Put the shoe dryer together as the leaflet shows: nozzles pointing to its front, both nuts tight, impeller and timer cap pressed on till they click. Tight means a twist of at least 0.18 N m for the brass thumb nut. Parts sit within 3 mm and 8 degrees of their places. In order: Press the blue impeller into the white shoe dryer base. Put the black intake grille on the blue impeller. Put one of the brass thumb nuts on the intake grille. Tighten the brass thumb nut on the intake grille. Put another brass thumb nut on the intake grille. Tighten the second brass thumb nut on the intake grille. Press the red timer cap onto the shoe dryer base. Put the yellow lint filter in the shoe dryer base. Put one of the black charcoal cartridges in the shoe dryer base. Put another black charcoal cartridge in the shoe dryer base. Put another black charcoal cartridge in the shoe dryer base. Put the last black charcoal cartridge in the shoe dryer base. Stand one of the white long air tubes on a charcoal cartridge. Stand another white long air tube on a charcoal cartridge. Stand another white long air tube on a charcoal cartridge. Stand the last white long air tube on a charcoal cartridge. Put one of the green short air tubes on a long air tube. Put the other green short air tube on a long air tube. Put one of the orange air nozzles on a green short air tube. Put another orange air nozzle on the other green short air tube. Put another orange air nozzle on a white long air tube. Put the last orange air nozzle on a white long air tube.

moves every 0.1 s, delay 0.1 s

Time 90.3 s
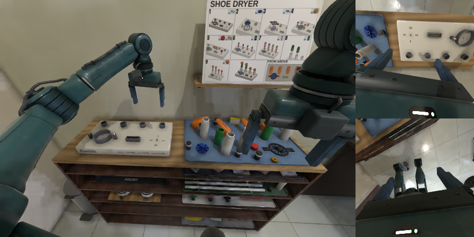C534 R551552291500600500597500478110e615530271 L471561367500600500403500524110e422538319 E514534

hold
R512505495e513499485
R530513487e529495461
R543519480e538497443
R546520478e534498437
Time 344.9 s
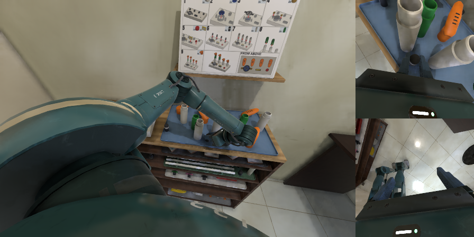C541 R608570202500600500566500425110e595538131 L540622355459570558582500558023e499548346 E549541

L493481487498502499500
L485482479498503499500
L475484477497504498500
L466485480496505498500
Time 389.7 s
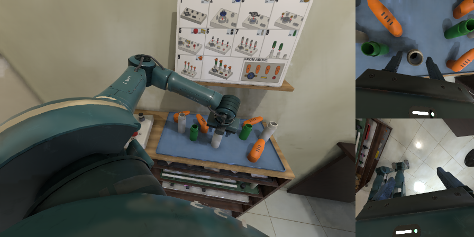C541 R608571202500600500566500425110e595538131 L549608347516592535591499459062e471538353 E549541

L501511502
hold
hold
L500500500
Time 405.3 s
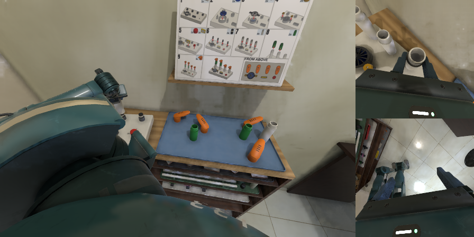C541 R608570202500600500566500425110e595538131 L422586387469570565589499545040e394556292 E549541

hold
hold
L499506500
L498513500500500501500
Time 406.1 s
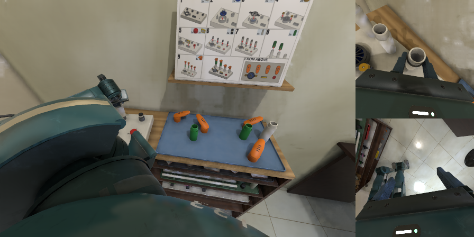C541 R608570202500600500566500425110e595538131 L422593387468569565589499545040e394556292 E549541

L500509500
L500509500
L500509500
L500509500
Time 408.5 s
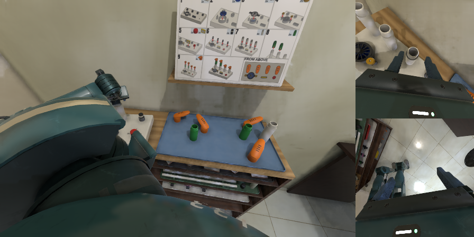C541 R608571202500600500566500425110e595538131 L428584381469569566590499543056e393556290 E549541

L555500492499506500500e508495535
L557502493499507500500e513494541
L557504494499508500500e517490544
L559504494499508499500e523487548
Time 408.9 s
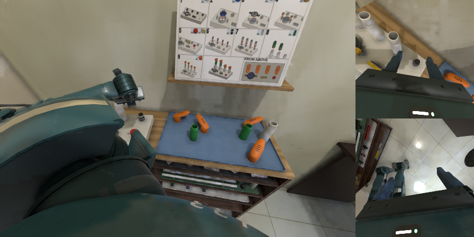C541 R608571202500600500566500425110e595538131 L452584377476570568594499534062e399552309 E549541

L559504493500508499500
L558504492500508500500
L558504492500508500500
L558504492499508500500
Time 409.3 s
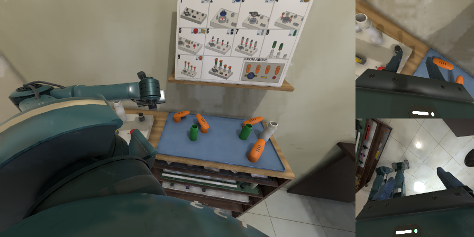C541 R608571202500600500566500425110e595538131 L476585374484570570597499523062e412544329 E549541

L558503491499508500500
L559502490500508500500
L559503490500509499500e557479530
L559503490500509499500e556481525
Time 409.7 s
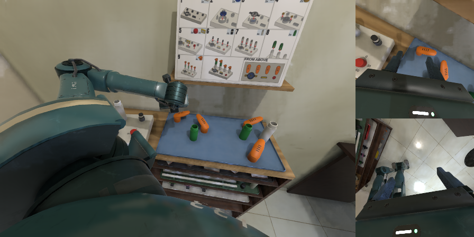C541 R608571202500600500566500425110e595538131 L500587370492570571599500512062e434536345 E549541

L558502490500508499500e558485519
L558503489500508500500e559488514
L557503490500509500500
L558501490500509500500
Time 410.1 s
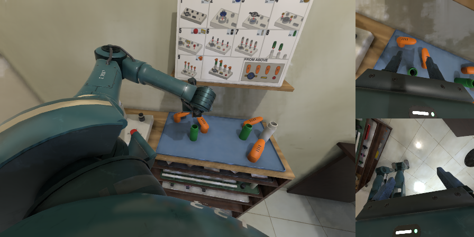C541 R608570202500600500566500425110e595538131 L525588366500570571600500500062e459530352 E549541

L558502489500508500500
L558502489500508499500
L557503489500509499500
L557503489500509500500e545498492
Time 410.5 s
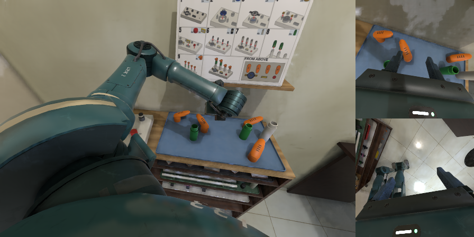C541 R608570202500600500566500425110e595538131 L549589361509570571599499488062e480530351 E549541

L557502490500508500500
L558502490500508500500
L557503490500509499500
L558503490501509499500
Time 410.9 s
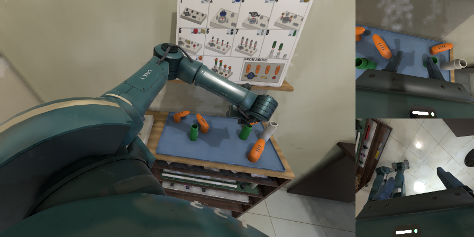C541 R608571202500600500566500425110e595538131 L570590357515570569598500479062e495530347 E549541

L558504490501509499500
L557505490500508500500
L555506492500508500500e537508474
L551507494500508499500
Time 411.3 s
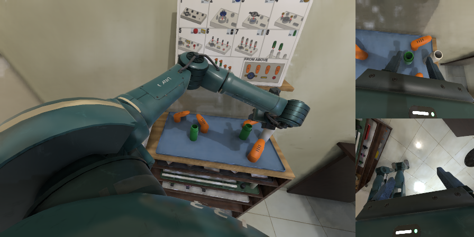C541 R608571202500600500566500425110e595538131 L598593352524570567594500466062e516535336 E549541

L540508497501506499500
L527510500501504499500
L514506502
L504502502500501500500
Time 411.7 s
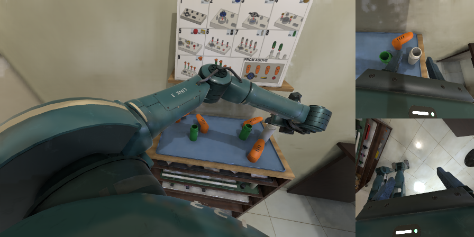C541 R608571202500600500566500425110e595538131 L612596350529570565591499459062e524539329 E549541

hold
hold
hold
hold
L501511506
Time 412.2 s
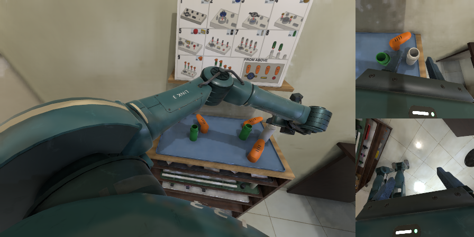C541 R608571202500600500566500425110e595538131 L613597351530570565591499459062e525539328 E549541

L503521511
L504525511
L504522509
L503519507
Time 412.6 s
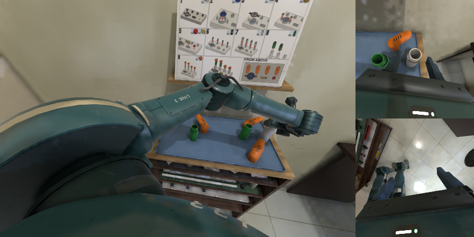C541 R608571202500600500566500425110e595538131 L614604354530570565591499459062e526545326 E549541

L503516506
L502513505
L501510504
L501506502
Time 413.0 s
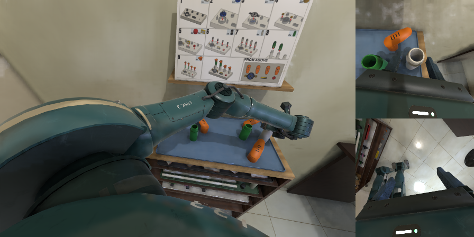C541 R608571202500600500566500425110e595538131 L615610357530570565591499459062e527549325 E549541

hold
hold
L500500500500500499473
hold
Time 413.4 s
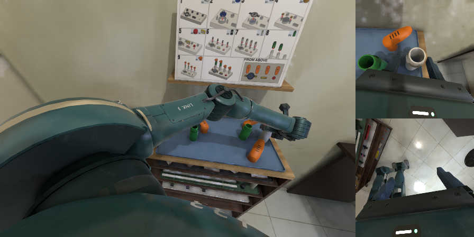C541 R608571202500600500566500425110e595538131 L616612357530570565591499459062e528550324 E549541

L499499500500500500500
hold
L500500500
hold
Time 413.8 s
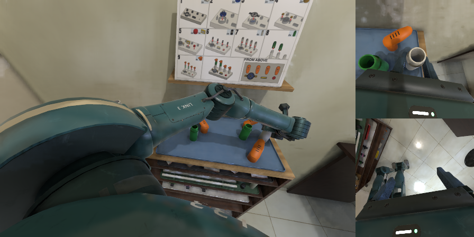C541 R608571202500600500566500425110e595538131 L615612357530570565591499459040e527550324 E549541

hold
hold
L499492497501500500490
L497482494501499499500
L492470490503497499500
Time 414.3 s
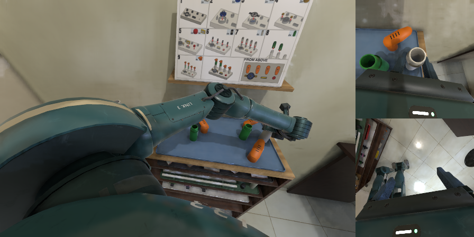C541 R608571202500600500566500425110e595538131 L615608356531569566591499459040e527547325 E549541

L485463487504495498500
L478457487505494498500
L471455492505492499500
L463459497503491499500e481470516
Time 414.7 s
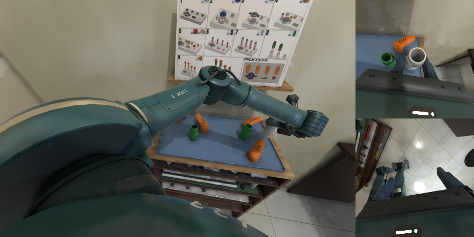C541 R608571202500600500566500425110e595538131 L606591351527564572594499466040e522536331 E549541

L455467501501491500500e474471519
L448477505500491501500e470480521
L445485508499491501500e465485522
L443493510499491500500
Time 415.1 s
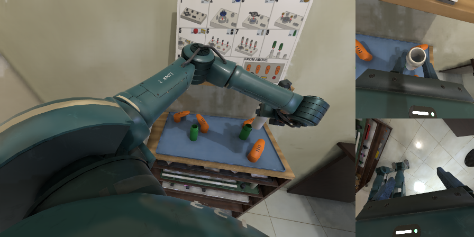C541 R608571202500600500566500425110e595538131 L586580352518563576597499478040e509527340 E549541

L442497511499491500500
L441501512499491501500
L441502512499491501500
L442503512499491501500
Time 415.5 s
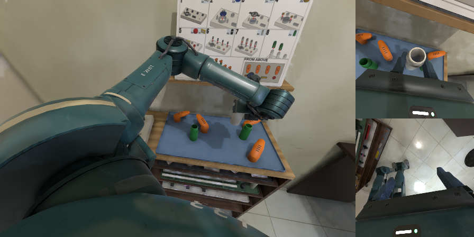C541 R608571202500600500566500425110e595538131 L562580357509564576599499490040e492525348 E549541

L442502512499491501500
L442503512499491501500e453500509
L441503512498492500500e451501505
L442503511498492500500
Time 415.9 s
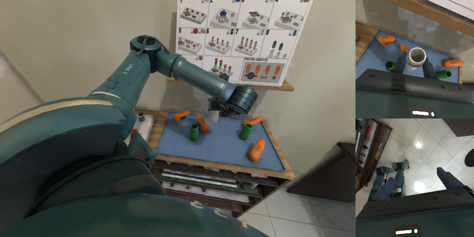C541 R608571202500600500566500425110e595538131 L541580361501565576600499500040e477526351 E549541

L440503511499491500500
L442504511499491501500
L442504511499492501500
L443505511499492500500
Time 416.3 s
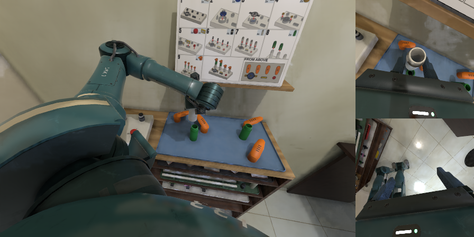C541 R608571202500600500566500425110e595538131 L513582367491566574599499513040e448531350 E549541

L443505511499492500500
L442505510499491500500
L442505510499491500500
L443503510500492500500
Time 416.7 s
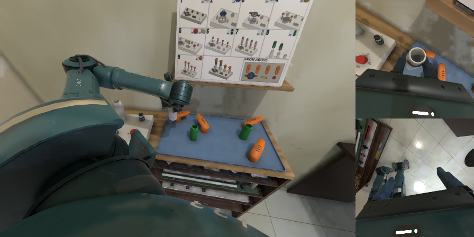C541 R608571202500600500566500425110e595538131 L492584371484568572597499523040e430537343 E549541

L444502510500492500500e452525459
L443500512499492500500e458525456
L445500516499492500500e467522458
L447500521499492500500e475517463
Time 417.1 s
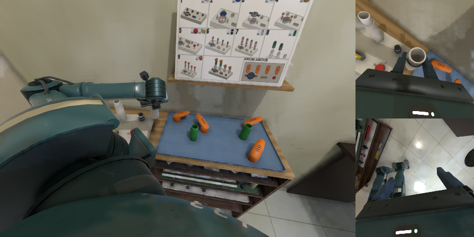C541 R608571202500600500566500425110e595538131 L468584376476568569594498534040e410547326 E549541

L454502523499492500500e484513473
L465506520499494500500e491508483
L478509514500496500500e494503490
L489506507e498500496
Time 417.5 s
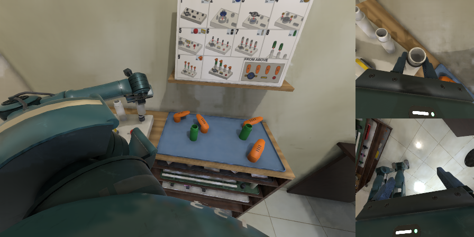C541 R608571202500600500566500425110e595538131 L451586384470570565590499543040e402552314 E549541

L497502502500499500500e499499499
Le500501500
hold
hold
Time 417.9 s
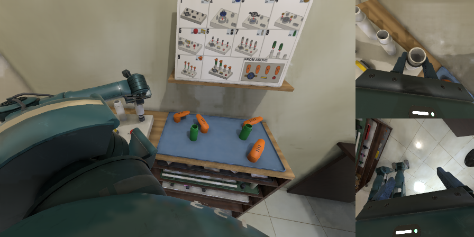C541 R608571202500600500566500425110e595538131 L449587386469569565589499545040e401553313 E549541

L500505499
L500511499
L500515500
L500515500
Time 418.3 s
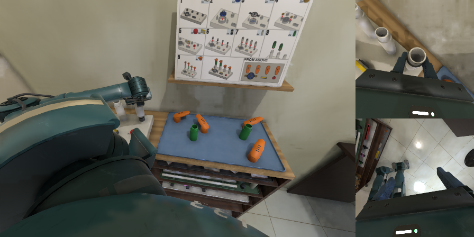C541 R608571202500600500566500425110e595538131 L449590385469569565589499545040e401553313 E549541

L500513500
L500511500
L500510500
L500509500
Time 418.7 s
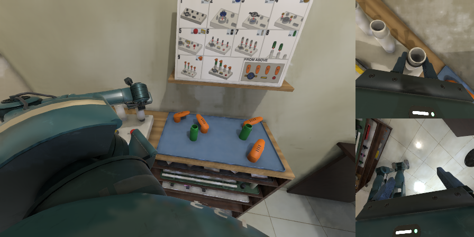C541 R608571202500600500566500425110e595538131 L450596385469569565590499545040e401552313 E549541

L500509500
L500508500
L500506500e500495502
L500503500e500494502
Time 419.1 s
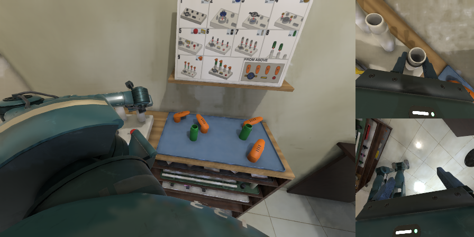C541 R608571202500600500566500425110e595538131 L449599385469570565589499545040e401551314 E549541

Le501496502
L500501500
hold
hold
L500500500500500500515
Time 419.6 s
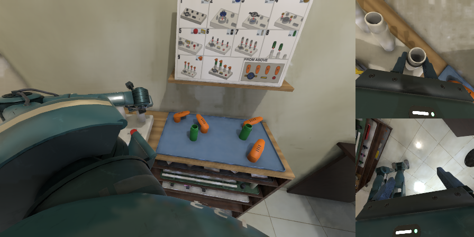C541 R608571202500600500566500425110e595538131 L449600386469569565589499545040e401550314 E549541

hold
hold
hold
hold
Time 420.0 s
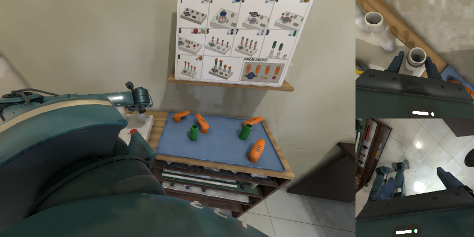C541 R608571202500600500566500425110e595538131 L450600385469569565589499545055e401550314 E549541

hold
L502491497
L503481493
L505472489
L506470488
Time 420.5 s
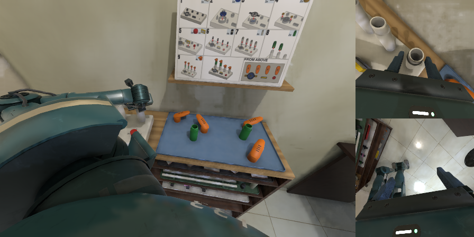C541 R608571202500600500566500425110e595538131 L451593383469569565590499544055e401550313 E549541

L509475489
L513483489499501500507
L525492487499502500500e509497517
L537499485499503500500e517495528
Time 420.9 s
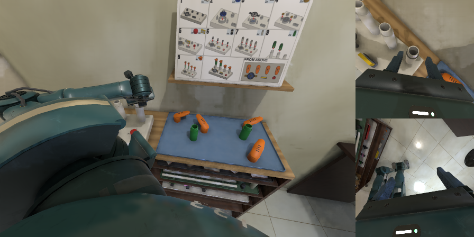C541 R608571202500600500566500425110e595538131 L455585378470570565590499544062e401550314 E549541

L546504485499504499500
L551506485498504499500
L553507486498504499500
L555507487498504499500
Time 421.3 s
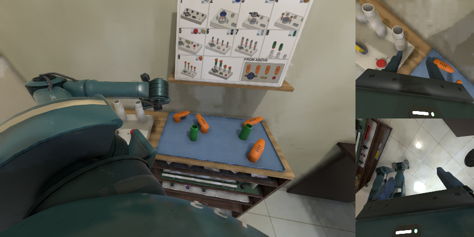C541 R608571202500600500566500425110e595538131 L478587371474572565593499538062e417542334 E549541

L554508489498504499500
L554507489498504499500
L554507489497504499500
L554507489497504499500
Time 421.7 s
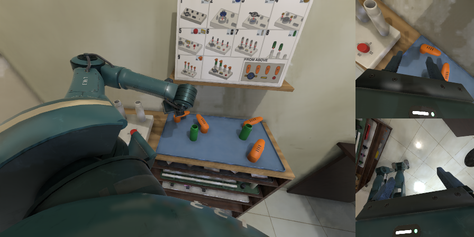C541 R608571202500600500566500425110e595538131 L500590366478574564594499533062e440535348 E549541

L554507489498505499500e556489515
L554507489498505499500e555491510
L554507489498504499500e556494505
L554508489497504499500
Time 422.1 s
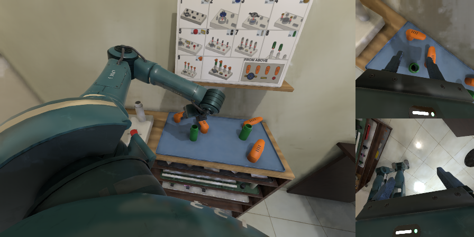C541 R608571202500600500566500425110e595538131 L520593362482576563596499528062e458532352 E549541

L554507490497504499500
L554506490498505499500
L553507489498505499500
L554507489498504499500
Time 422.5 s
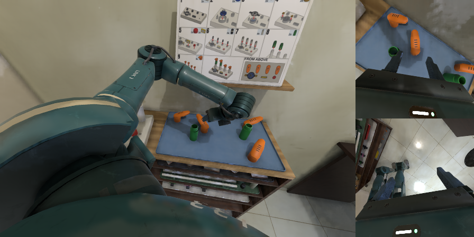C541 R608570202500600500566500425110e595538131 L545596357487578561598500521062e485532351 E549541

L554507489498504499500
L554508490498505499500
L554508491498505499500e543505480
L553509492497504499500
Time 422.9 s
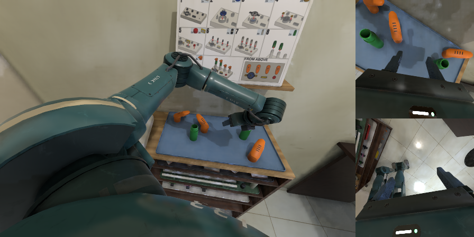C541 R608570202500600500566500425110e595538131 L566599353491580559599500516062e500535346 E549541

L551509494498504499500
L548510497498504499500
L537510501498504499500
L524510504
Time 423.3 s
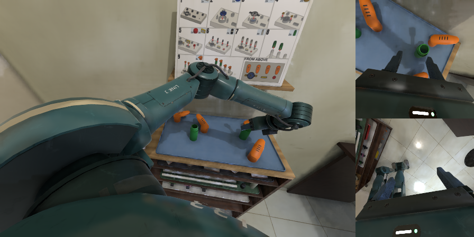C541 R608570202500600500566500425110e595538131 L588604350494583556599500511062e519540334 E549541

L511506504
L503503502500501500500
L500500501
hold
